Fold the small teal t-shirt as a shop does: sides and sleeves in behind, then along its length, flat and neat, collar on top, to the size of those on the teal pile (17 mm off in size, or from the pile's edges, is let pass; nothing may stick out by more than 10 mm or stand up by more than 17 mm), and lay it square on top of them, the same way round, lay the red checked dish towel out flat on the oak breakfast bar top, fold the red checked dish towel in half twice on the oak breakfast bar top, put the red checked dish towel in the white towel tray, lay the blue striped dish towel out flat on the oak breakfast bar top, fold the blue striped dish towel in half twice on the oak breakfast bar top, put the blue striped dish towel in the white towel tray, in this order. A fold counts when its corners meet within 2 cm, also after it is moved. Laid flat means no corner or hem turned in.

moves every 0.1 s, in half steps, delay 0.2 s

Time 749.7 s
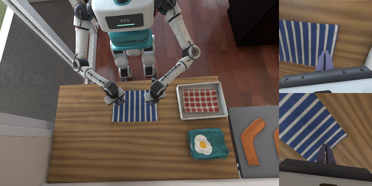C572 R441767311494599488422488439006e389715367 L503767311490599490597512523005e562703373

R500522500511512493500 L498520500508514490500
R500530500 L498532500
R500528502 L500530500
R500520500 L500520500
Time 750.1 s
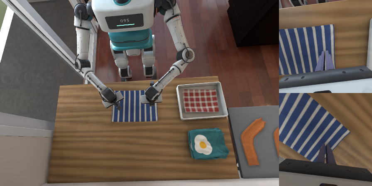C572 R441771311501600500413501450006e392716366 L502771312500600500600500507005e552702367

R500510498 L500510500
R500506500498500502497
hold
R500506500500500500500
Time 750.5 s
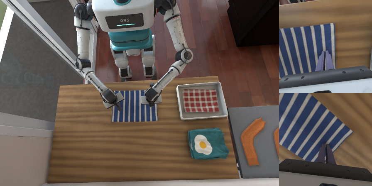C572 R442774311500600500414500450006e392716367 L502774312500600500600500508005e552703368

R500506498502500500508
hold
R498504500500500500500
hold
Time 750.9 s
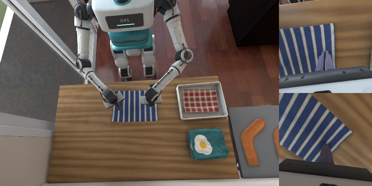C572 R442774311500600500414500450000e392716367 L502774312500600500600500508005e552703368

hold
hold
R499504488498488502500 L498504511500490500500
R501504475498478502500 L499504523500478500500
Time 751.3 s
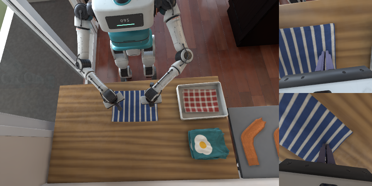C572 R442774311500600500414500450003e392717367 L502774312500600500600500508005e552703368

R504504470498474502500 L498504527500474502500
R504504470498474502500 L498504527500474500500
R504504470497474503500 L494504528502474500500
R506504470497474503500 L492504528502472500500
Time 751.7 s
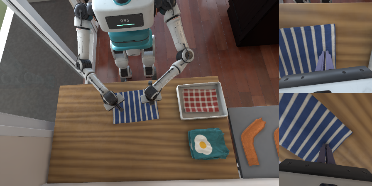C572 R442774307499600499421499439004e394714365 L502774315500600499598500520005e554704370

R508504470497474503500 L492504528502472500500
R510504471497474503500 L492504528500474502500
R510504473497472503500 L492504526500474502500
R510504473495472503500 L489506525502472500500
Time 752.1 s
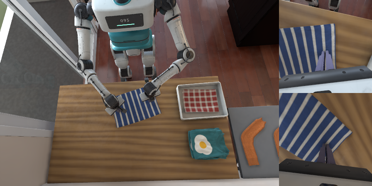C572 R443774301498600497434496425004e398710361 L500774321500600500592500539005e556707372

R512504473494474501500 L485506524502472500500
R514504472496474501500 L483504526502474500500
R515504474497474503500 L483504524502474502500
R517504476496474501500 L482504522500474502500
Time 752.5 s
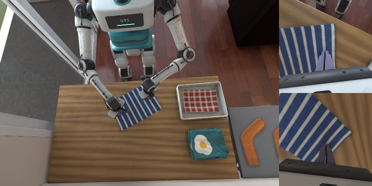C572 R446774295497600494451493413004e403707359 L498774326500600499582500557005e557709373

R518504478496474501500 L480504523500474500500
R518504480496476501500 L480504523502474500500
R511504487496484501500 L489504513
R505504495 L497504505500494500500
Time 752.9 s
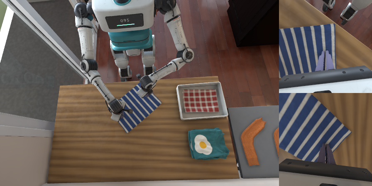C572 R449774290497600492469491405004e408704357 L494774331500600499570500572005e556712375

hold
hold
R508504492498488500500 L490504510502490502500
R518504488496478501500 L482504520502478502500
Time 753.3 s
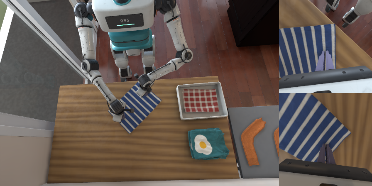C572 R451774289497599490476490404004e410703357 L493774333500600499564500577005e555713375

R522504489496474501500 L477504526500474500500
R523504493496474501500 L475504526500474500500
R524504497496474499500 L476504528500472502500
R525504501498474498500 L476504530500472502500
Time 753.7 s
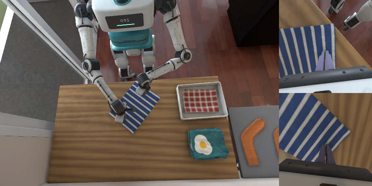C572 R455774287498599487491487401004e413701357 L489774337500600499552500585005e552715376

R526504505498474498500 L474504530502474500500
R526504506496472499500 L472504531502474500500
R525504509496472499500 L472504531500472500500
R525504511496474499500e493502497 L472504531500474500500
